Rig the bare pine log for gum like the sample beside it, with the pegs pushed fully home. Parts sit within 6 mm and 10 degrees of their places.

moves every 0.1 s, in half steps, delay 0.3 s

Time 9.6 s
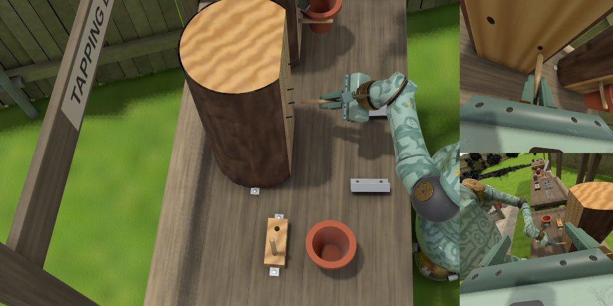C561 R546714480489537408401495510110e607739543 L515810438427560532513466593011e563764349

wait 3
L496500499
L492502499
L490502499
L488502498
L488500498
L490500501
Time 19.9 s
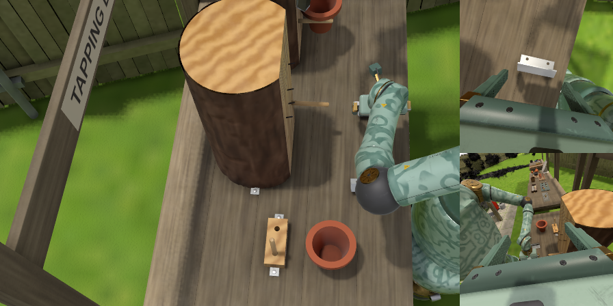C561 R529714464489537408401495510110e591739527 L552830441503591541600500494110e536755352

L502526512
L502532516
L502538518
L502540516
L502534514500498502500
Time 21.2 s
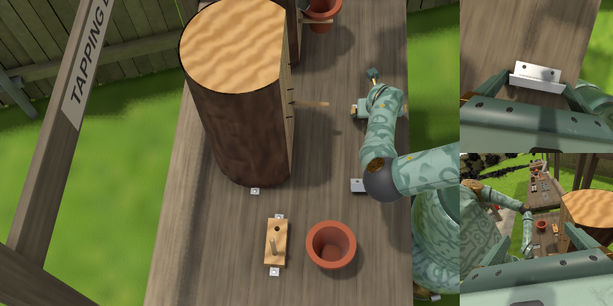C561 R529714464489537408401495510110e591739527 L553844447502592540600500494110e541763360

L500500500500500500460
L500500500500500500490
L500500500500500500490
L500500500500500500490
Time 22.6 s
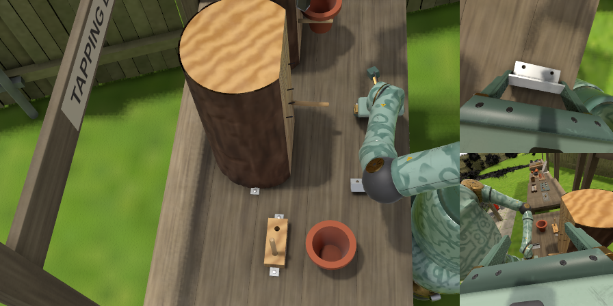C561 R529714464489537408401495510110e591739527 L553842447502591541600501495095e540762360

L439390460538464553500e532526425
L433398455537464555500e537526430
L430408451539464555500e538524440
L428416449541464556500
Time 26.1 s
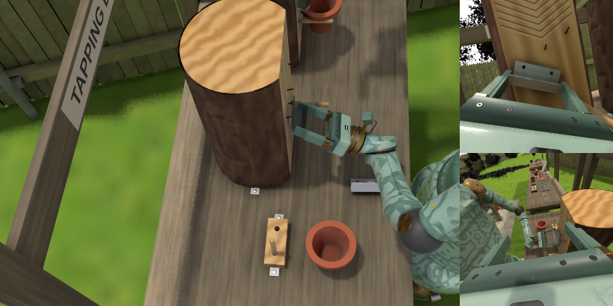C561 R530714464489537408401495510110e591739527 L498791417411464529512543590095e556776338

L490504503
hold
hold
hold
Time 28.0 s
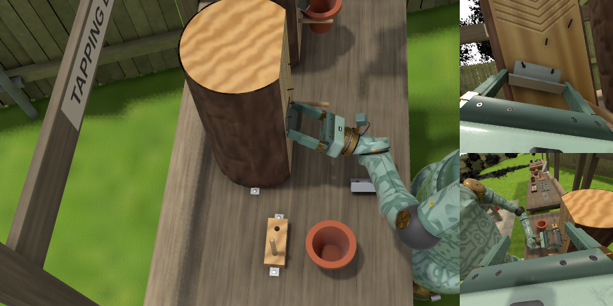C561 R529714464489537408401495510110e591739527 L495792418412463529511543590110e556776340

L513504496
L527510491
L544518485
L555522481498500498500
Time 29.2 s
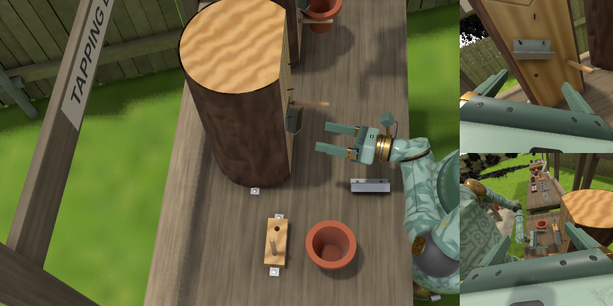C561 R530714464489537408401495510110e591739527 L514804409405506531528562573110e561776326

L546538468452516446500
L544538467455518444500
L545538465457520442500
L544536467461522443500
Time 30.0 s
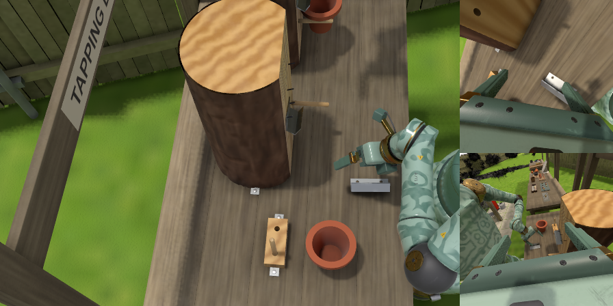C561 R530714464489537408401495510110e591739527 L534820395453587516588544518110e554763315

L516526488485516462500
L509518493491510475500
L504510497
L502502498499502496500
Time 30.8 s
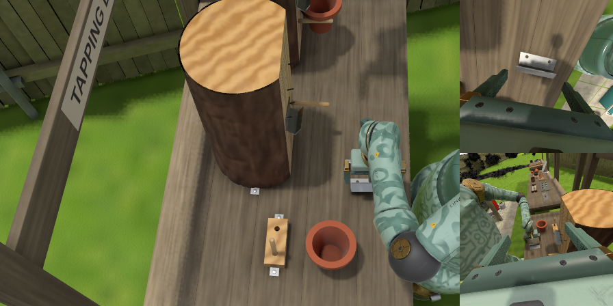C561 R530714464489537408401495510110e591739527 L542829390501600500600500492110e547757319

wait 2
L500508500
L500518500
L500528498500498500500
L500534498
L500540500
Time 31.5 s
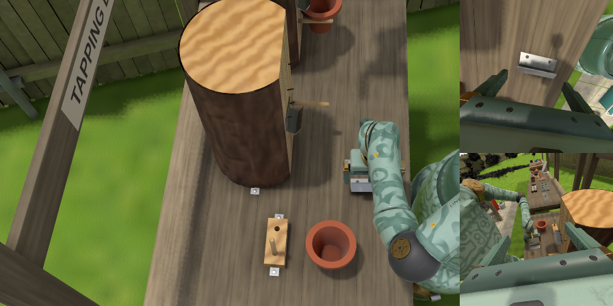C561 R530714464489537408401495510110e591739527 L542830390500600500600500492110e547758320

L500544500
L502540500
L502532500
L500522500
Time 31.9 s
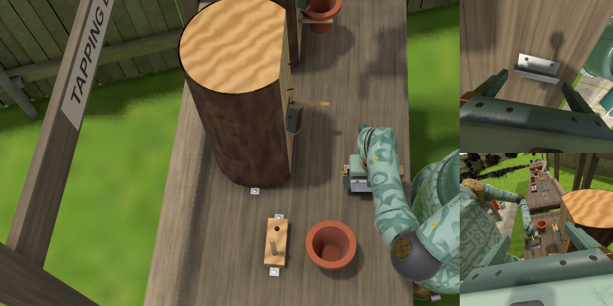C561 R530714464489537408401495510110e591739527 L542837390500600500600500493110e549761321

L500512500
hold
hold
L500498500500500502460
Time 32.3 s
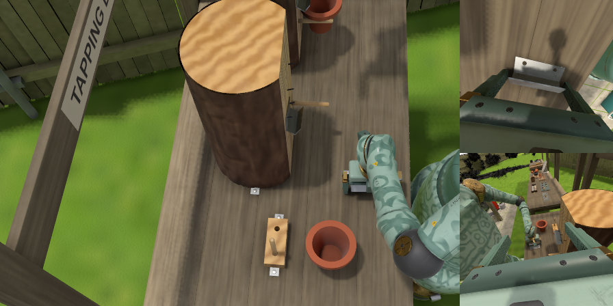C561 R530714464489537408401495510110e591739527 L542845390500600500600500493110e550764323

L500500498500500502460
L502500498500500500460
L502500500500500500490
L500500500500500500490
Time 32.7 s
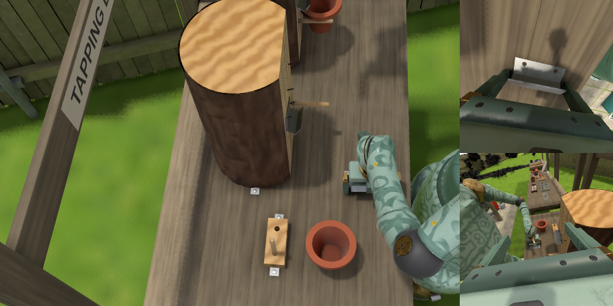C561 R530714464489537408401495510110e591739527 L542845390500600500600500493095e551764323

L500500500500500500490
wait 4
L500490500
L500478500500498502500
L495462507502482512500
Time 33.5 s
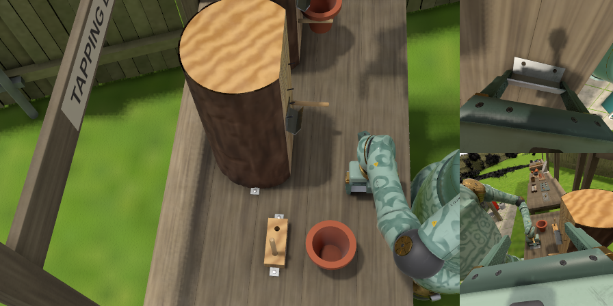C561 R530714464489537408401495510110e591739527 L542845390500600500600500493095e551764323

L488446517507466527500
L478432529511452538500
L473426539517446542500
L470424549525444543500
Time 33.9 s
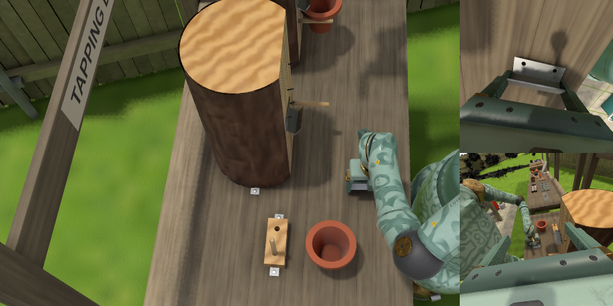C561 R529714464489537408401495510110e591739527 L541841390496600501600504498095e550763322

L467422552529444544500
L465420556533444544500e517542542
L463422556537448545500
L465424556543452544500
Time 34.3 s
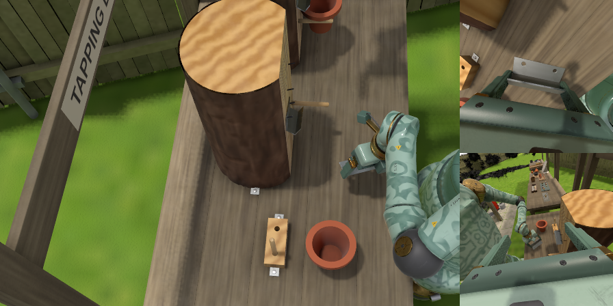C561 R530714464489537408401495510110e591739527 L536826398466594505588530536095e551764323

L462424558547454542500
L460424557551458543500
L460426557553462543500
L460428557557468542500
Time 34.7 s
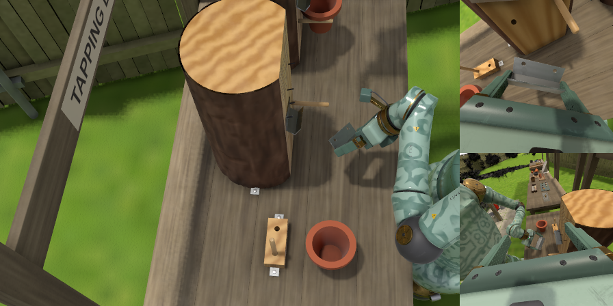C561 R530714464489537408401495510110e591739526 L528809410435576509555538574095e554773333

L461430555559472542500
L459434553561478540500
L455436551561484540500e483490540
L456448543558490538500e480486532
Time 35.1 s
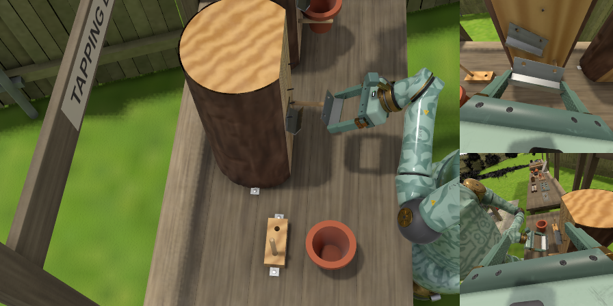C561 R530714464489537408401495510110e591739527 L519793422413548511521515597095e557778345

L460460533551494531500e485488526
L469476520537498523500
L478486511524500515500
L489492505511500507500
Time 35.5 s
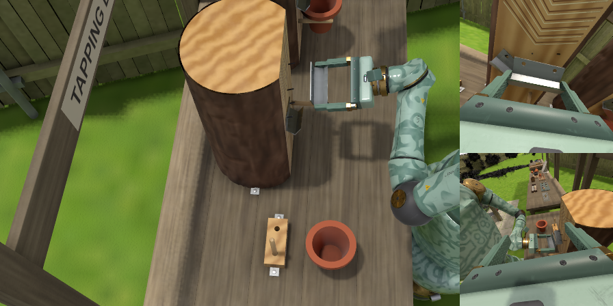C561 R530714464489537408401495510110e591739527 L510780432402515513509475597095e555777354

L498498502504500502500
hold
hold
hold
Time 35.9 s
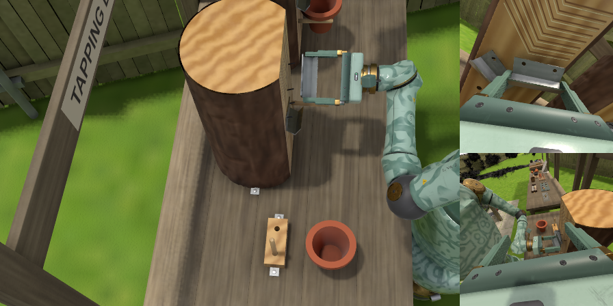C561 R529714464489537408401495510110e591739527 L505777435401500513512458590095e553776356

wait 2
L498498500
L492498499500498498500
L488496497
L490498499
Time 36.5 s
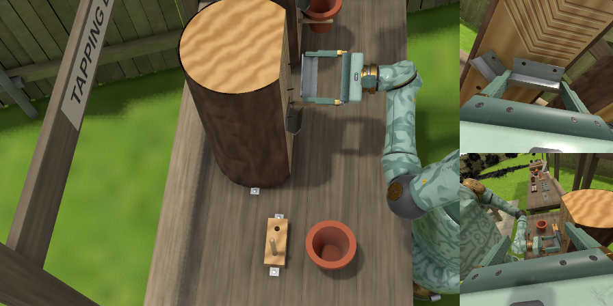C561 R530714464489537408401495510110e591739527 L505777435401500513512458590095e553776356

L490500501
L490502501
L490502501
L490504501498500500500
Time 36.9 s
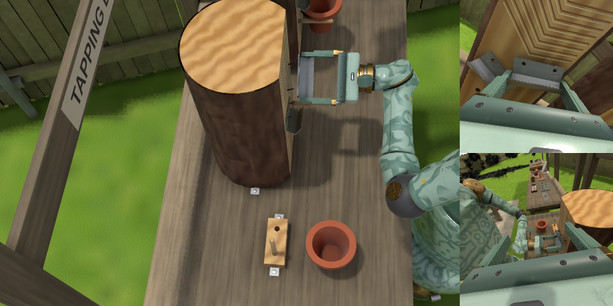C561 R529714464489537408401495510110e591739527 L503777435401501512511458590095e553776356

L490504501
L492502501
L490502501
L490504501
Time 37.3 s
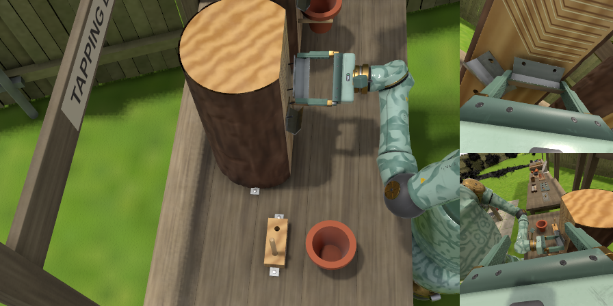C561 R530714464489537408401495510110e591739527 L500777435401501512511458590095e552775356

L490504501
L492504501
L492502501
hold
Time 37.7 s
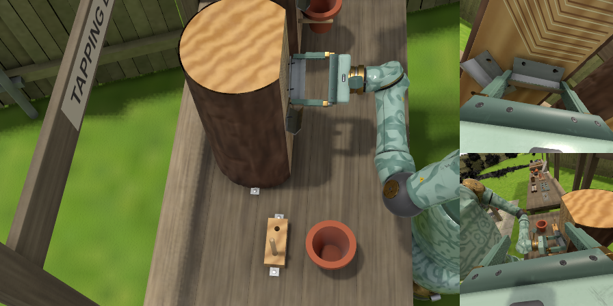C561 R529714464489537408401495510110e591739527 L498778436401501512511458590095e551774357

L496500499
hold
hold
L500500500500500500500
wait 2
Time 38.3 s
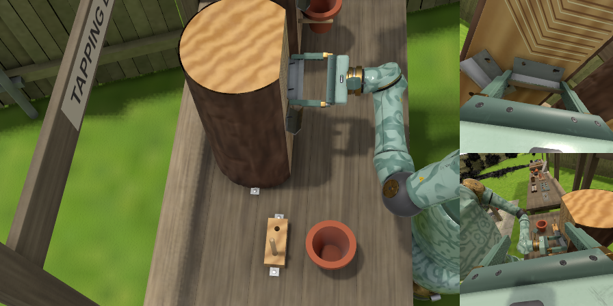C561 R530714464489537408401495510110e591739527 L497779436401500513511458590095e551774357

hold
L500498500500500500515
L498498500500500498500
L498500500500498498500
hold
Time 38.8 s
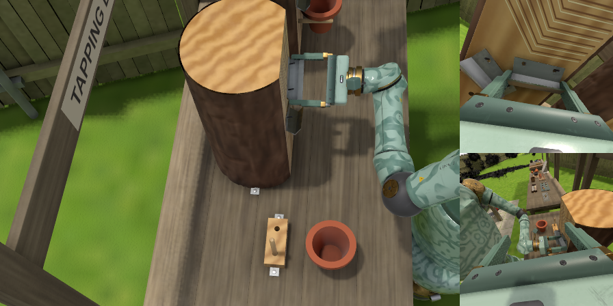C561 R530714464489537408401495510110e591739527 L497779436401500513512458590095e551774357

hold
hold
hold
hold
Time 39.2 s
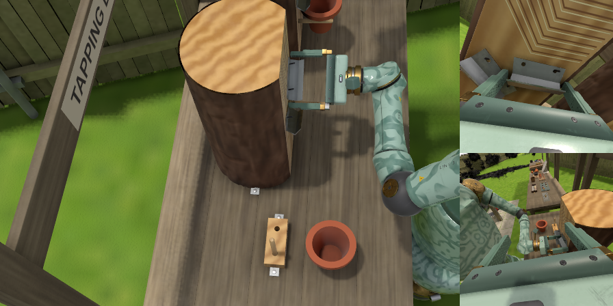C561 R529714464489537408401495510110e591739527 L497779436401501512510458590110e551774357

hold
L502498498
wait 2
L502498500
L512498498
L529498496
L549500494
L562498490502500498500
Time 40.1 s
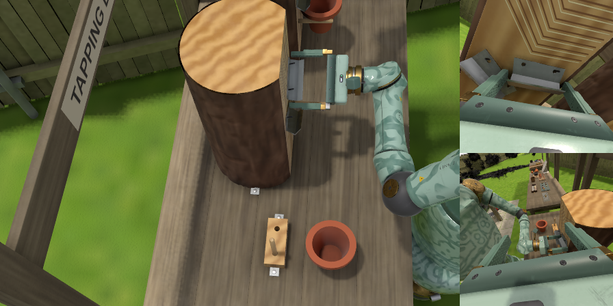C561 R529714464489537408401495510110e591739527 L497779436401501512510458590110e551774357

L550498484519496492500
L529496477538490485500
L512498465555486477500e539526491
L504500452564482474500e540526483
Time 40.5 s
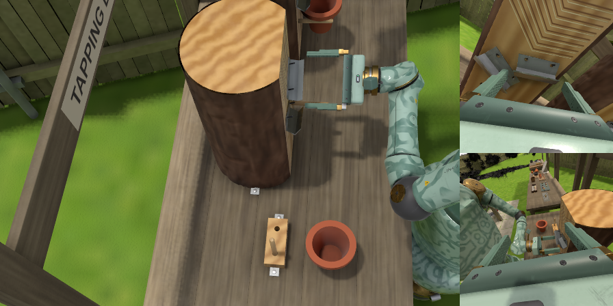C561 R530714464489537408401495510110e591739527 L507779434401502512510456589110e555778356

L495504441568476474500e545528479
L490508434568474476500e549526480
L486512434565472480500e549522480
L484514432565468482500e546520484
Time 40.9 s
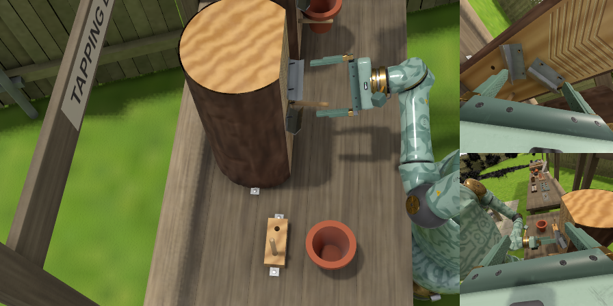C561 R530714464489537408401495510110e591739527 L510779426401515504491423564110e564784353

L483518429565466482500
L481522429563464482500
L479524429560462485500
L477528427560458487500
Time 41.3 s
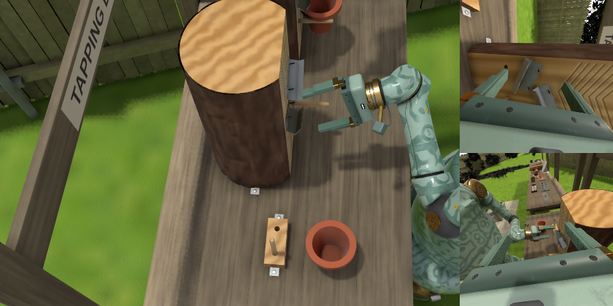C561 R530714464489537408401495510110e591739527 L507782411405530494469406515110e574789349

L475532426560456489500
L475534428558454489460e531508512
L475538426556450491460e526508517
L475540426553450493460
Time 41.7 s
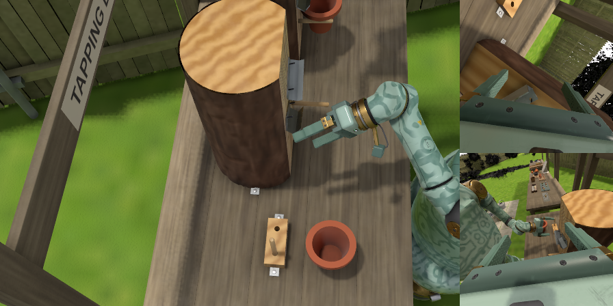C561 R530714464489537408401495510110e591739527 L502788396412545485463415463110e584792348

L475542428553448495474
L473546428551446496500
L473548430547444498500
L472552432547440498500e489496537
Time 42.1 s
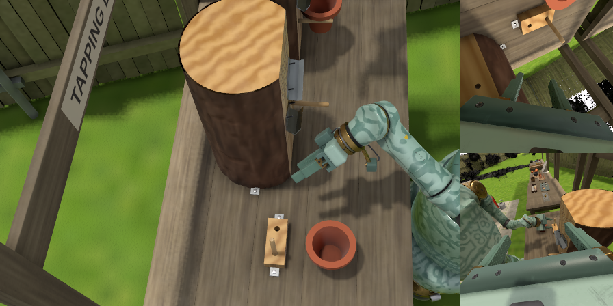C561 R530714464489537408401495510110e591739527 L496796380423559476480442421044e590794351

L472554436544438500500
L473556440540440501500
L476552449534444502500
L479542461528450504500
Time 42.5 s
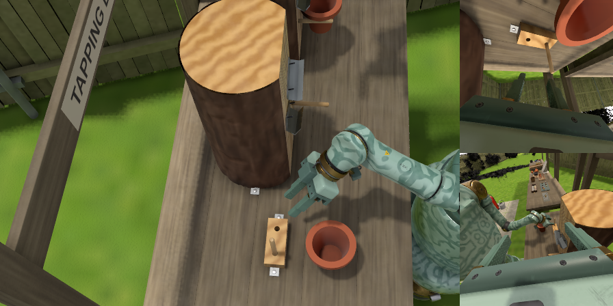C561 R530714464489537408401495510110e591739527 L491807365436570468518474405044e591794359

L485530476520462503500
L490520485512476502500
L497508494506488501500
hold
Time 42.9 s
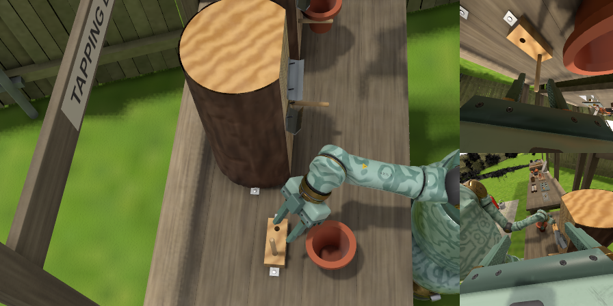C561 R529714464489537408401495510110e591739527 L486818355448577463555496417044e585792366

L500498500
hold
hold
hold
hold
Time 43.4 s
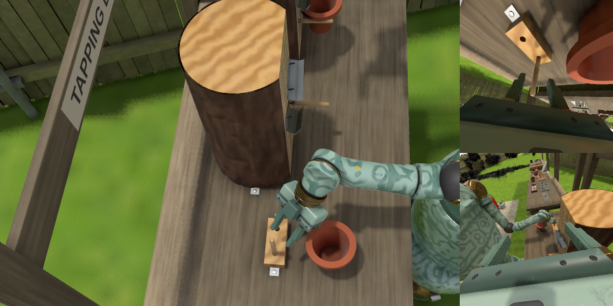C561 R530714464489537408401495510110e591739527 L485820354451578462562500421044e583791368

L497508496
L491518491
L485530488500502500500
L482538486e484500470
L478540483498502500500
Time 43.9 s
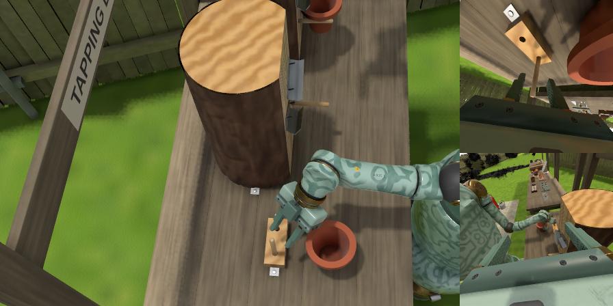C561 R530714464489537408401495510110e591739527 L485821353451578462561500421044e583791368

L478536481
L483526488
L489516493
hold
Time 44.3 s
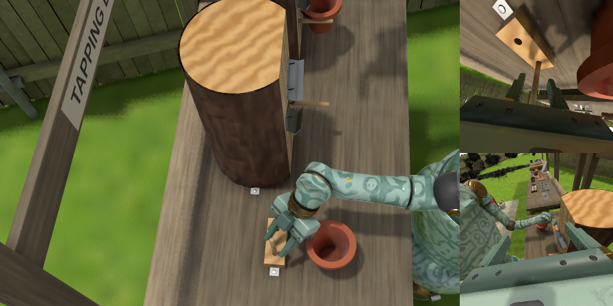C561 R530714464489537408401495510110e591739527 L480829350451578461561499421044e580791363

hold
hold
L502500498502500498460
L500500498502500500460
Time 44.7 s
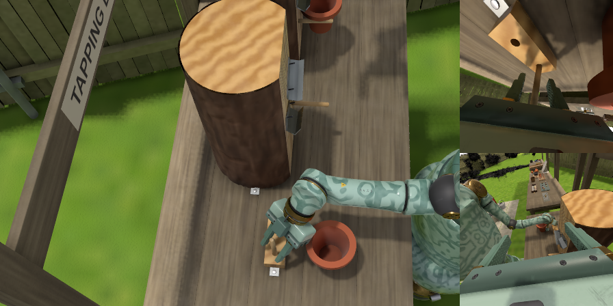C561 R529714464489537408401495510110e591739527 L478833348451578461561499420044e577790361

L500498500500500500477
hold
hold
hold
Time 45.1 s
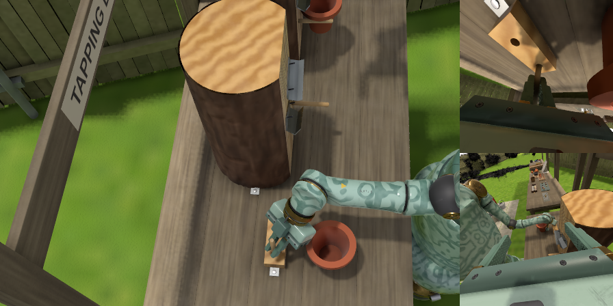C561 R529714464489537408401495510110e591739527 L478833348451578462561499420011e577790360

L500488500
L500472500
L500452500
L502442500498504500500
L505452505493520495500
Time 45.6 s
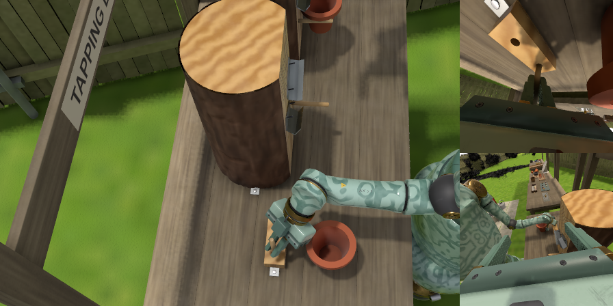C561 R529714464489537408401495510110e591739527 L478832348451579462560499420011e577790361

L508470513485538490500
L515480522478552485500
L522482533472562484500e522510456
L527484542470566486500
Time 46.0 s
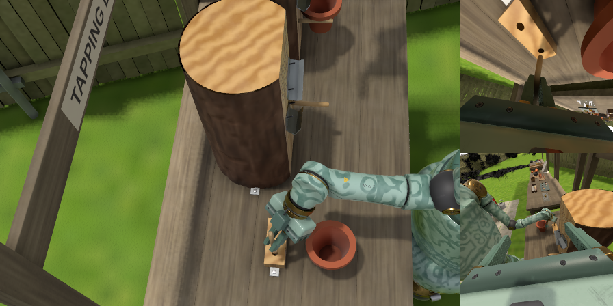C561 R530714464489537408401495510110e591739527 L479821349450578464555497417011e577790362

L530488546469568488500
L532490548469568490500
L534490551469566490500
L534490551467566492500
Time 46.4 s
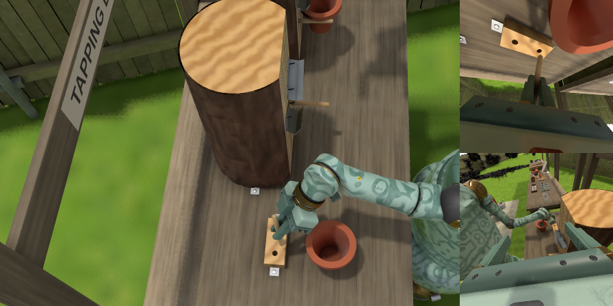C561 R529714464489537408401495510110e591739527 L483817355444578471514475404011e582792355

L536492551466566496500
L536494553466566498500e503490444
L536494553464564497500e495488445
L536494553464564501500
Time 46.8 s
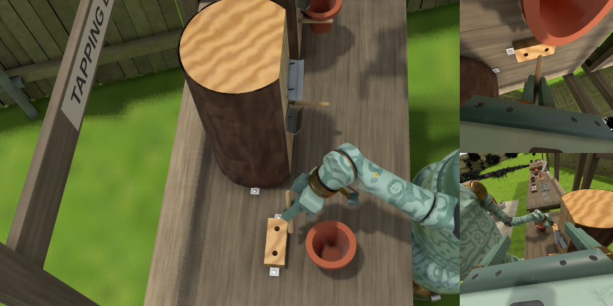C561 R530714464489537408401495510110e591739527 L490815366438577482466454418011e586792345

L534494553463564503500
L533494555461564505500
L533494555461564507500
L531494554461562509500
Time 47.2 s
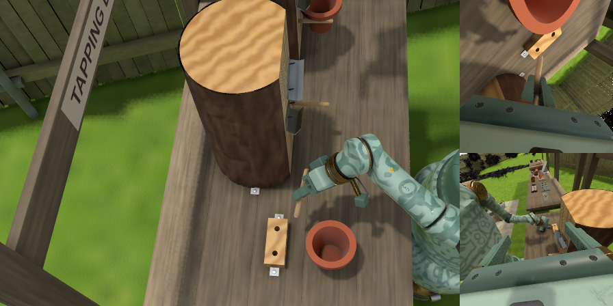C561 R530714464489537408401495510110e591739527 L497814377433574493434437458011e586790334

L531494554460562511500
L529496554460560513500
L528496552460560515500
L524496549458560517500
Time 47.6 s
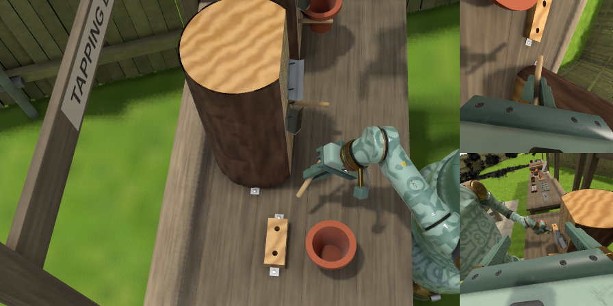C561 R530714464489537408401495510110e591739527 L504813389429571505430429511011e582786327

L520494549457558519500
L516496546459556521500
L511496542459556523500
L502496534461550521500
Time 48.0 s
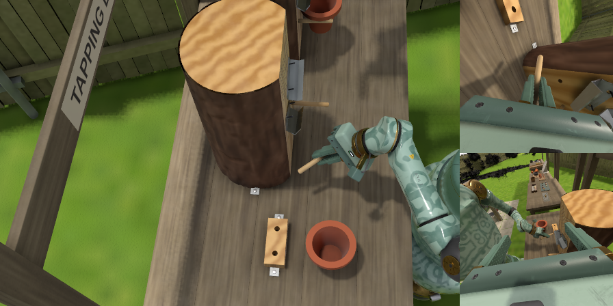C561 R530714464489537408401495510110e591739527 L510812400427566516454434560011e575783324

L495498526467542520500
L492498517476532515500
L493498511485520510500
L495498505491510505500
